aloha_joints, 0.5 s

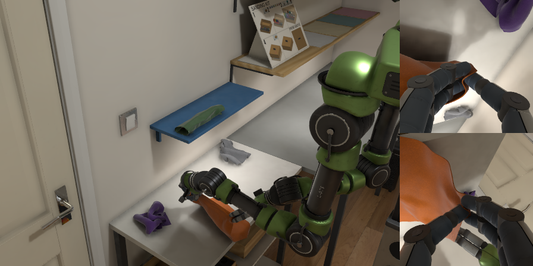R joints -63 -4 102 -40 -85 -18, 402 157 129, 62 54 -57, -29 83 47, 0, tips 0 -5 146, 12 3 147, -12 3 147. L joints 1 -2 101 14 -36 -170, 607 174 133, 41 -32 -86, 91 20 36, 0, tips 0 6 146, 12 -3 147, -12 -6 148. Torso joints 715. Camera -189 1071 1093, 55 -67 -50, -76 -64 1
[0.025, -0.032, 1.768, 0.236, -0.621, -2.972, 0.00, 0.000, 0.006, 0.146, 0.012, -0.003, 0.147, -0.012, -0.006, 0.148, -1.097, -0.075, 1.784, -0.701, -1.476, -0.320, 0.00, 0.000, -0.005, 0.146, 0.012, 0.003, 0.147, -0.012, 0.003, 0.147, 0.715]

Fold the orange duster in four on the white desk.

[-0.015, -0.039, 1.820, 0.171, -0.615, -2.927, 0.00, 0.000, -0.007, 0.140, 0.012, 0.007, 0.142, -0.012, 0.007, 0.143, -1.081, -0.089, 1.868, -0.702, -1.537, -0.382, 0.00, 0.000, 0.008, 0.139, 0.012, -0.008, 0.142, -0.012, -0.007, 0.142, 0.715]
